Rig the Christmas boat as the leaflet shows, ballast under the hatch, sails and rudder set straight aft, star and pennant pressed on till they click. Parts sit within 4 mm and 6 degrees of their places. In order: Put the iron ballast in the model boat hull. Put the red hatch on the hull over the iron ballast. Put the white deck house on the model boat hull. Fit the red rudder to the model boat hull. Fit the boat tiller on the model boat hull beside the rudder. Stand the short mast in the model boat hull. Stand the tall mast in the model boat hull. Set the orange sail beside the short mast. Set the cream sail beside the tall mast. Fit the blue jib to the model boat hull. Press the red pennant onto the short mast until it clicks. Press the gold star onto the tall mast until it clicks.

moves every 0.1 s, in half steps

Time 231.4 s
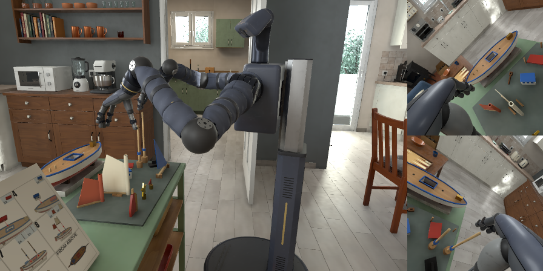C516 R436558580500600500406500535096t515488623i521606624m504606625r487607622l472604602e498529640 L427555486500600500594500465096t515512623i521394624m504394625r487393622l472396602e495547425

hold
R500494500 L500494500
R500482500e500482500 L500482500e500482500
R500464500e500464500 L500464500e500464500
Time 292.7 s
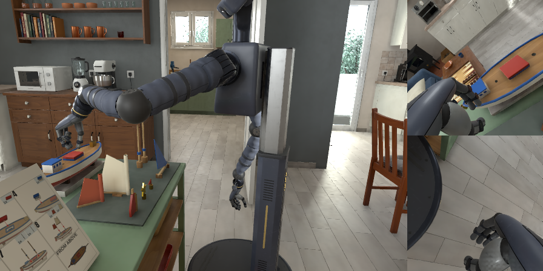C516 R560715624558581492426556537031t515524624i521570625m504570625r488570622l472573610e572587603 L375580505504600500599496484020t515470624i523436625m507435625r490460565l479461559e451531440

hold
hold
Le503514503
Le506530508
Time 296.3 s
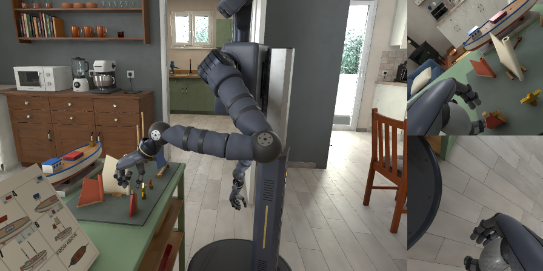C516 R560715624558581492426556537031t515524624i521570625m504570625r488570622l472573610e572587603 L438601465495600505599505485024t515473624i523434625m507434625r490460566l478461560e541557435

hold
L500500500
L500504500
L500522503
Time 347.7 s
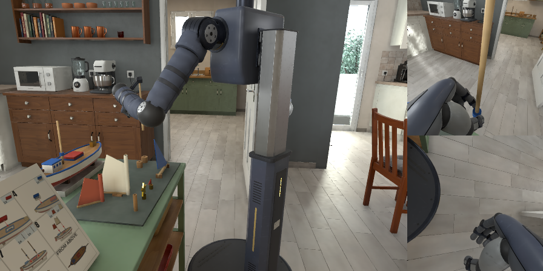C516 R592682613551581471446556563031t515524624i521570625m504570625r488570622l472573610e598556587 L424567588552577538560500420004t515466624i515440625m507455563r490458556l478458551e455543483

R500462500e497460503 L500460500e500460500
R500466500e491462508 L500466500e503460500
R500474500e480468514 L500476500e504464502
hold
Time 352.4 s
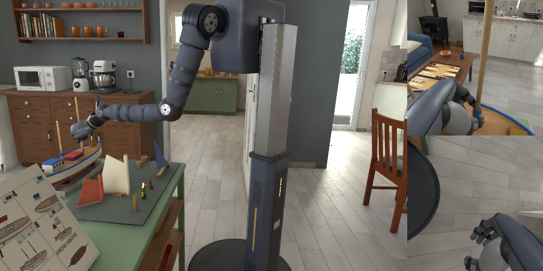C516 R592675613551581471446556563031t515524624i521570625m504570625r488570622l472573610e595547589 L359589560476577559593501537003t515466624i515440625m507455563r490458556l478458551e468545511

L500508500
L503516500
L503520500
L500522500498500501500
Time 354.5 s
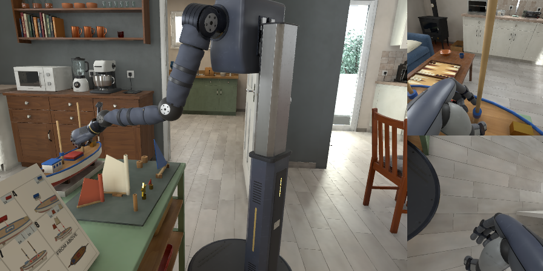C516 R592675613551581471446556563031t515524624i521570625m504570625r488570622l472573610e595547589 L359596560475577558593501537020t515478624i515428626m506457572r490460562l478460556e468545512

Lr500500502l501501504
Lm500500502r500500502
Lr500500502
Lr500500502
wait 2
L507486484
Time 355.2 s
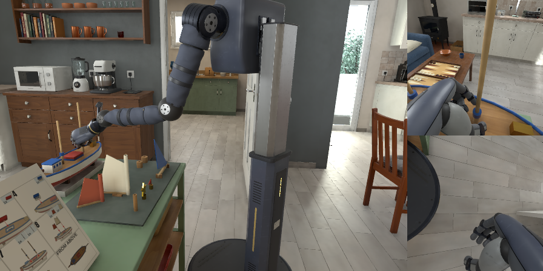C516 R592675613551581471446556563031t515524624i521570625m504570625r488570622l472573610e595547589 L359596560475577558593501537020t515478624i515428626m506457574r490460566l479461560e468545512

L514472467
L518460456498502501500
L518454453497506503500
L521444448493514504500
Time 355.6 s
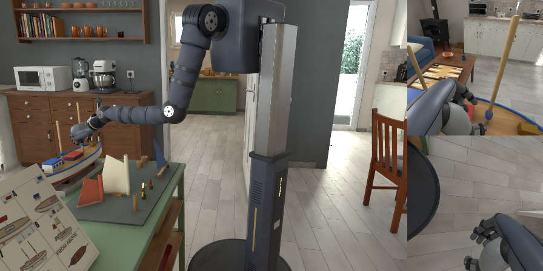C516 R592675613551581471446556563031t515524624i521570625m504570625r488570622l472573610e595547589 L363588552476578558593503536020t515478624i515428626m506457574r490460566l479461560e472546503

L526434444487522503500
L529428441485530504500
L532428442484532506500
L532428442482534507500
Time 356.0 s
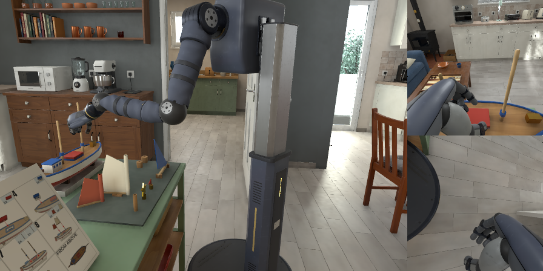C516 R592675613551581471446556563031t515524624i521570625m504570625r488570622l472573610e595547589 L369574539483583553598509517020t515478624i515428626m506457574r490460566l479461560e473541480

L532426442482534507500
L530426440481534506500
L529428441483532504500
L529430444484532506500
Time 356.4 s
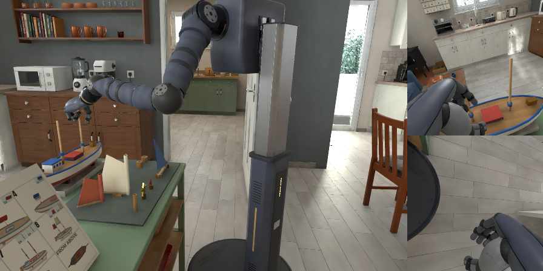C516 R592675613551581471446556563031t515524624i521570625m504570625r488570622l472573610e595547589 L376558526491589544599515491020t515478624i515428626m506457574r490460566l479461560e471526457

L525436450485530504500
L520450462488524505500
L513466476493516504500
L505482488
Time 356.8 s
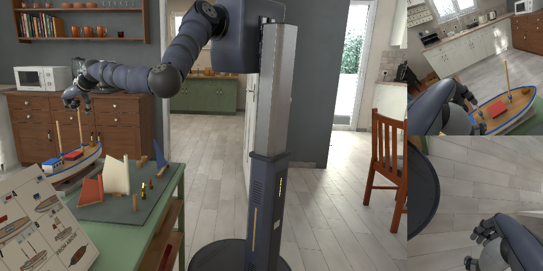C516 R592675613551581471446556563031t515524624i521570625m504570625r488570622l472573610e595547589 L381548517494592538595517473020t515478624i515428626m506457574r490460566l479461560e472513446

hold
hold
hold
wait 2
Lt500504501i501495501m500500504
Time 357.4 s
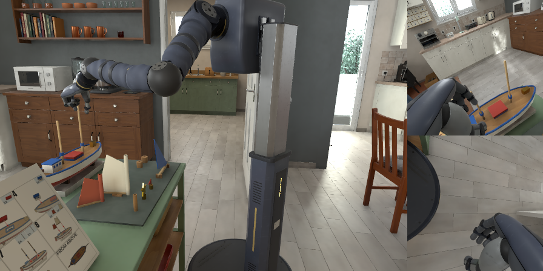C516 R592675613551581471446556563031t515524624i521570625m504570625r488570622l472573610e595547589 L381547517495593537595517472020t515478624i515428626m506457574r490460566l479461560e472512445

Lt500514502i502486502m499496521
Lt500525500i505474500m498475542
Lt500528498i504474498m499451545
Lt501521497i506482498m501443528
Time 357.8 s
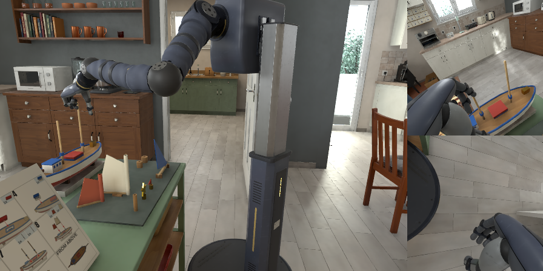C516 R592675613551581471446556563031t515524624i521570625m504570625r488570622l472573610e595547589 L381547517495593537595517472067t515501625i519403626m504435617r490460566l479461560e472512445

Li505491498m502465508
Lm501481500
hold
L502502499498502501500t500497501i500505501m500505500
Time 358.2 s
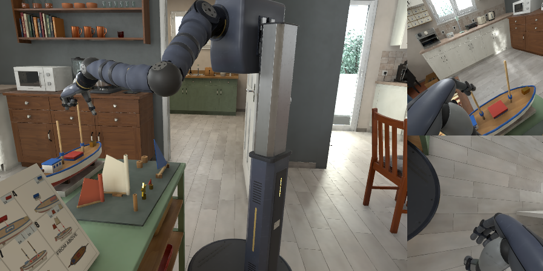C516 R592675613551581471446556563031t515524624i521570625m504570625r488570622l472573610e595547589 L381547517495593537595517472096t515512623i524394624m506395626r490460566l479461560e472512445

L508518488496506501500t500489501i500512501m500511499
L513536476491514502500i500512500m500511499e513482484
L520554462488520505500t499488500i500511500m500512500e516476479
L525568452487526506500t499489500i500511500m500512501e519476479
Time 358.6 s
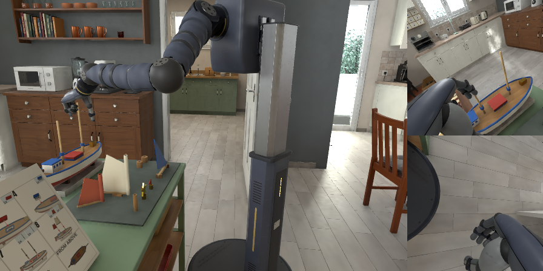C516 R592675613551581471446556563031t515524624i521570625m504570625r488570622l472573610e595547589 L383554512496594533591517463077t515500624i524408625m506408625r490460566l479461560e474509443

L528576447485528504500t500488500i500513500m500512500e518482484
L528576447484530506500t500487500i500511500m500512500
L531578447482530507500t500489500i500512500m500512500
L530578446482530507500t500490500i500512500m500512500
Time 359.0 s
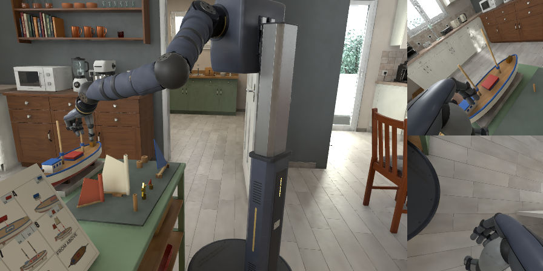C516 R592675613551581471446556563031t515524624i521570625m504570625r488570622l472573610e595547589 L390570500498598522580515442046t515485624i524423626m506424625r490460566l479461560e478507440

L530578446484530506500t500490500i500511500m500510500
L530576449484530506500t500490500i500506500m500505500
L530572451484528506500t500499500
L523564457487526506500t501494499i499505499m500505499r500500499l500500499
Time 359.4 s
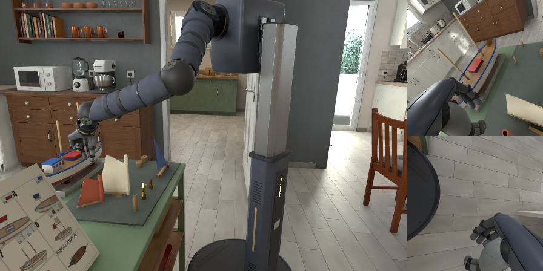C516 R592675613551581471446556563031t515524624i521570625m504570625r488570622l472573610e595547589 L396587489497599511565510425027t515475625i524434626m506433625r490460566l479461560e481512443

L518550466488520505500t500499500i500501500m500501500r500500501l500499500
L513534478491512502500t501492499i500503499m500503499r500500499l500500499
L507516489496506501500t500499500i501498500m500499500r500500501l500500501
L502504496
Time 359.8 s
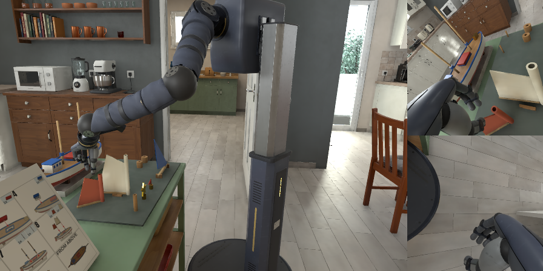C516 R592675613551581471446556563031t515524624i521570625m504570625r488570622l472573610e595547589 L399595483496600506557507418019t516470624i524436625m506436625r490460565l479461559e482515445

hold
hold
hold
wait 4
L500520500
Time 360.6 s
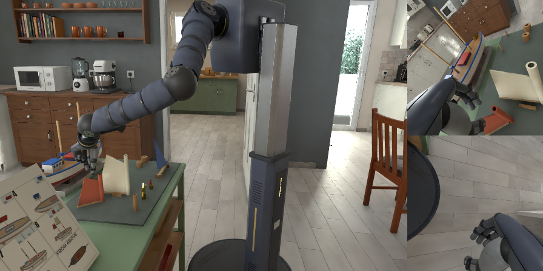C516 R592675613551581471446556563031t515524624i521570625m504570625r488570622l472573610e595547589 L399595483496600506557507418022t515472624i524434625m506435625r490460566l479461560e482515445

L500538500
L500544500
L497540500
L500534500
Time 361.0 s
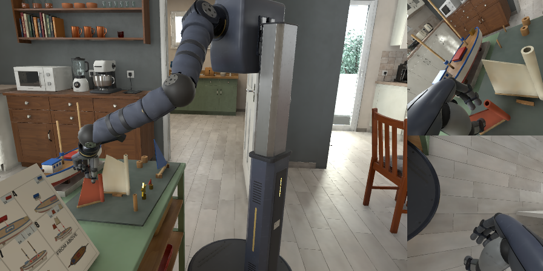C516 R592675613551581471446556563031t515524624i521570625m504570625r488570622l472573610e595547589 L398604483496600506557507418022t515472624i524434625m506435625r490460566l479461560e481520449

L500526500
L502514499
hold
hold
L500500500t500497500i500503500m500503500
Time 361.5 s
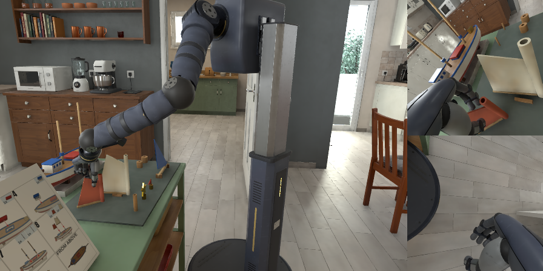C516 R592675613551581471446556563031t515524624i521570625m504570625r488570622l472573610e595547589 L399607483496600506557507418022t515472624i524434625m506435625r490460566l479461560e480523451

Lt500496500i500504500m500504500
Lt500496500m500504500
Lt500496500i500504500m500504500
Lt500497500i500504500m500504500
